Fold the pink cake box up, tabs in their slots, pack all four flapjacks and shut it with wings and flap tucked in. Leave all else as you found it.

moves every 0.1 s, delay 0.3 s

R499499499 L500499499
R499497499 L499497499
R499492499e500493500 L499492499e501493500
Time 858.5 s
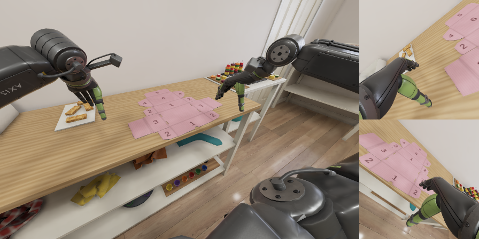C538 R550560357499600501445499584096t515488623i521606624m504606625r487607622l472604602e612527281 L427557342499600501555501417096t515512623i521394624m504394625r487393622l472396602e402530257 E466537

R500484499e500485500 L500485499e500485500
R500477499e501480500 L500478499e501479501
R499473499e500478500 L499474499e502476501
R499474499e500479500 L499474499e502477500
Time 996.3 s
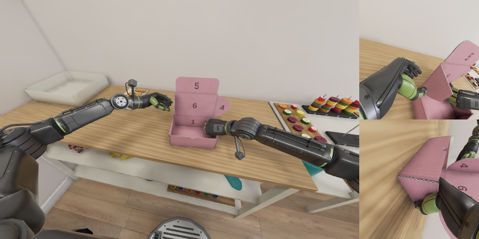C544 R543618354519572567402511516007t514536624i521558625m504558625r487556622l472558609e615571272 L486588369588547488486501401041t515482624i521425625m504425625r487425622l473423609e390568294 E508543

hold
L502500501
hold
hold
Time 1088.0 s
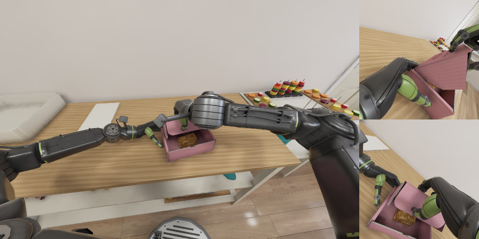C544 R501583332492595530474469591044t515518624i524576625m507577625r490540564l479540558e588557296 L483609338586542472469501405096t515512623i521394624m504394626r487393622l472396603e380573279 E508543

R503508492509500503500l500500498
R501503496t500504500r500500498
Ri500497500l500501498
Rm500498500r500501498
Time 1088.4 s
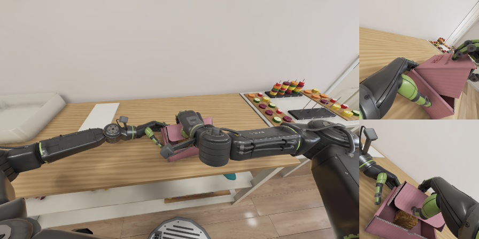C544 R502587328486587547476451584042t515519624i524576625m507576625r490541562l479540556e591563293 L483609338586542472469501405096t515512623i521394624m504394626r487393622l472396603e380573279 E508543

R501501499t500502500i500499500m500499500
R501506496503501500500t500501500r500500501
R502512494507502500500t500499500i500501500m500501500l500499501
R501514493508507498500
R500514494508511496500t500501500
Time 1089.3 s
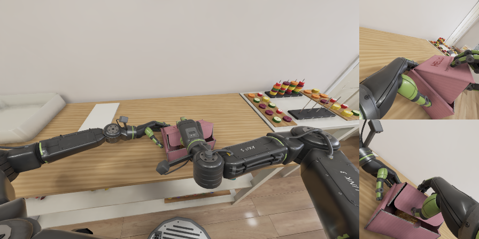C544 R502593326495581558483442579046t514517625i524577626m507578625r490541561l478540555e583571296 L483609338586542472469501405096t515512623i521394624m504394626r487393622l472396603e380573279 E508543

R502503495499501500500
R502499495488500497500i499501500m500501500
R502497495483500495500t502500499m500500499
R502497494482499495500t502499499i499501499m500501499
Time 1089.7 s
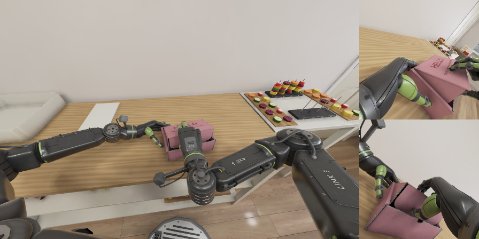C544 R502596324496573568487432572047t514516625i524578626m507579625r490541561l478540555e581573296 L483609338586542472469501405096t515512623i521394624m504394626r487393622l472396603e380573279 E508543

R503499495485497497500
R503500496488496500500t499498501e510495497
R503501497490495501500t499499501e513495496
R502502498491494502500t499497500i500500501m499501500r500500501l500500501
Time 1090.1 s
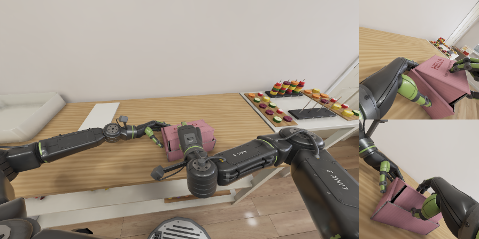C544 R503596322500588548483452586052t516515624i523582625m507582625r490541561l478540555e583571296 L484609338586542472469501405096t515512623i521394624m504394626r487393622l472396603e380573279 E508543

R502503497492494503500t500497500r500500502l500500502
R503504496493495503500t500497500i501501501m499503501l501499503
R502505497490497501500i501501500m500502501r500500502
R501504499486498498500r500500502l500500502
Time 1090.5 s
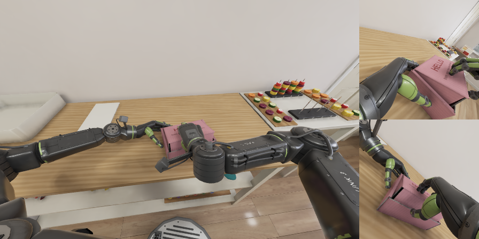C544 R504597321495594535477465591056t515512624i523583625m506583624r490541561l478540555e588570294 L483609338586542472469501405096t515512623i521394624m504394626r487393622l472396603e380573279 E508543

R500503501484499496500r500500502l500500502
R499503502484500495500i500499500
R499502502485500495500r500499501
R500501502487500496500r500499501
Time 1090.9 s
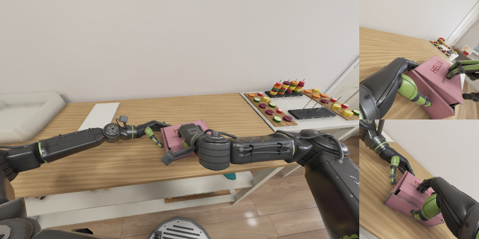C544 R504599320495599516472484595060t515510624i524585626m506586625r490541564l478539559e590569293 L483609338586542472469501405096t515512623i521394624m504394626r487393622l472396603e379573279 E508543

R501501501492500498500m501500501
R501503499
hold
hold
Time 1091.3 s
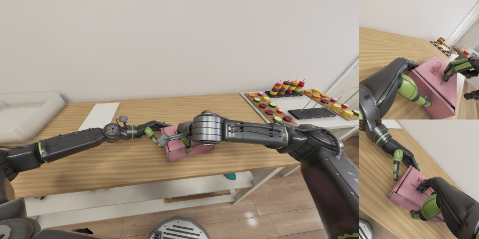C544 R504600320500600498472502596060t515510624i524584626m506585625r490540566l479539560e587567295 L483609338586542472469501405096t515512623i521394624m504394626r487393622l472396603e380573279 E508543

hold
R501492499e500493501 L493499504
R502484499e499487502 L485498509
R505478499m500499499 L479494506
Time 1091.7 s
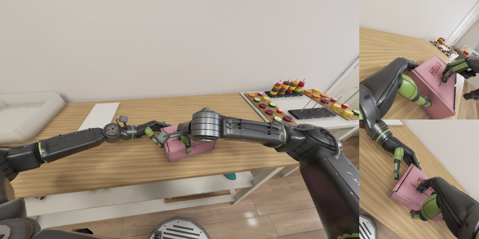C544 R504601320501600497472503596060t515510624i524584626m506586626r490540566l479539560e586567295 L483609338586542472469501405096t515512623i521394624m504394626r487393622l472396603e380573279 E508543

R511475500t500494500i500506500m500505499 L476488498
R523471501t500482500i500518500m500517500 L472479488
R536470501t500479499i500520499m500520500 L469473479
R546477502t500485498 L469469474
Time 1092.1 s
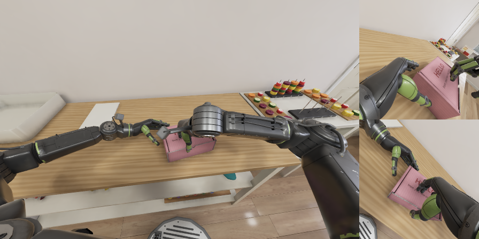C544 R505594320501600497472503596060t515510624i524584626m507585625r490540566l479539560e588562295 L476607341586542472469501405096t515512623i521394624m504394626r487393622l472396603e377571275 E508543

R551485504i499505498 L472468472
R552489504 L478472476
R549490504 L485478482
R539492504 L492488490
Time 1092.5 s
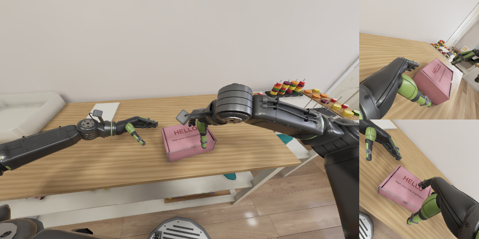C544 R521583321500600497472503596096t515489623i524605625m507605625r490540566l479539560e603558286 L463596332586543473469501405096t515512623i521394624m504394626r487393622l472396603e370560261 E508543

R528494503
R515497501
hold
R501499499
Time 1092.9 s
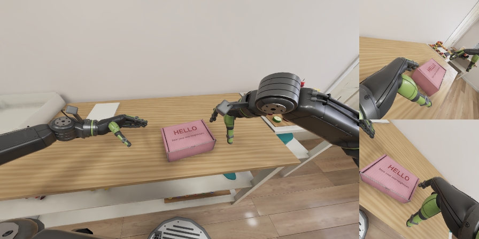C544 R539580323500600497472503596096t515488623i523602626m507606625r490540566l479539560e614558275 L457589326586543472469501405096t515512623i521394624m504394626r487393622l472396603e367554255 E508543

hold
hold
hold
hold
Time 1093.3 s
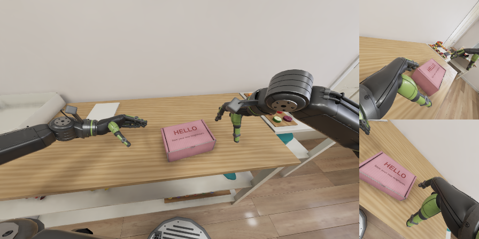C544 R542579324500600497472503596096t515488623i523602626m507606625r490540566l479539560e616558274 L457589326586542472469501405096t515512623i521394624m504394626r487393622l472396603e368554255 E508543

hold
hold
hold
hold
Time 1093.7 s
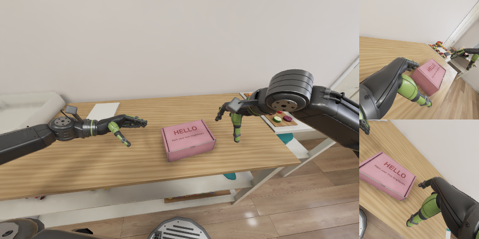C544 R542579324500600497472503596096t515488623i523602626m507606625r490540566l479539560e615558274 L457589326586542472469501405096t515512623i521394624m504394626r487393622l472396603e368554255 E508543

hold
hold
hold
hold
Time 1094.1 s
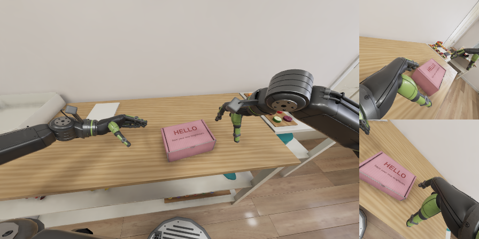C544 R542579324501600497472503596096t515488623i523602626m507606625r490540566l479539560e615558274 L457589326586542472469501405096t515512623i521394624m504394626r487393622l472396603e368554255 E508543

done
